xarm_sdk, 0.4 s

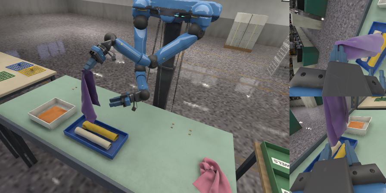R 601 -141 237, 56 -80 -24, -82 -57 0, 37. L 658 -245 475, 81 -15 -57, -58 -7 -81, 3. Base. Camera 1186 326 824, -75 -31 -58, -43 90 8
right.set_servo_cartesian([601.3, -141.4, 237.1, -179.3, -76.1, -55.8])
right.set_gripper_position(331)
left.set_servo_cartesian([658.1, -245.3, 474.9, -124.8, -8.5, -94.6])
left.set_gripper_position(28)
base.move(0.0, 0.0, 0.0)

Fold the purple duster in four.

left.set_servo_cartesian([658.1, -245.2, 475.0, -124.8, -8.4, -94.6])
left.set_gripper_position(24)
base.move(0.0, -0.1, 0.0)
